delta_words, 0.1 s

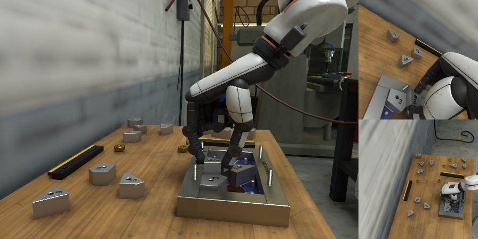R 63 169 486, -3 100 1, -91 -3 41, 17, tips 21 39 177, 22 90 178, 9 64 89, -15 61 79, -31 59 73. Base. Camera 243, 0 20 98, 100 -1 0

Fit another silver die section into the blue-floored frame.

R down 5 tipaway 0 close 15t501515497i502485496m500500500r500500500l501499501
